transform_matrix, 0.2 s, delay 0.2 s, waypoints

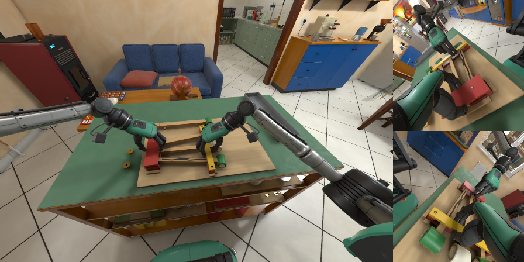R 454 -114 53, 0 5 -100, -1 100 5, 18, tips 15 31 124, 24 64 125, 6 64 125, -10 43 56, -22 42 51. L 491 110 60, -1 -3 -100, 0 100 -3, 45, tips 15 -17 124, 24 -78 125, 6 -78 125, -10 -41 57, -22 -41 51. Base. Head -8 37. Camera 147 -12 485, 70 -11 -71, -14 -99 2
right matrix: -1.000 -0.006 0.000 0.454 -0.006 0.999 0.052 -0.114 0.000 0.052 -0.999 0.053; gripper: 0.018; thumb: 0.015 0.031 0.124; index: 0.024 0.064 0.125; middle: 0.006 0.064 0.125; ring: -0.010 0.043 0.056; little: -0.022 0.042 0.051
left matrix: -1.000 -0.003 -0.006 0.491 -0.002 1.000 -0.026 0.110 0.006 -0.026 -1.000 0.060; gripper: 0.045; thumb: 0.015 -0.017 0.124; index: 0.024 -0.078 0.125; middle: 0.006 -0.078 0.125; ring: -0.010 -0.041 0.057; little: -0.022 -0.041 0.051
base: 0.000 0.000 0.000
head: -0.142 0.645

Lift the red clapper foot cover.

right matrix: -1.000 0.000 0.003 0.453 0.000 0.998 0.057 -0.113 -0.003 0.057 -0.998 0.052; gripper: 0.003; thumb: 0.017 0.041 0.121; index: 0.022 0.057 0.123; middle: 0.006 0.059 0.124; little: -0.021 0.042 0.051
left matrix: -1.000 -0.008 -0.006 0.490 -0.007 1.000 -0.027 0.111 0.006 -0.027 -1.000 0.074; gripper: 0.031; thumb: 0.016 -0.029 0.122; index: 0.023 -0.071 0.124; middle: 0.006 -0.071 0.124; little: -0.021 -0.041 0.051
head: -0.158 0.653
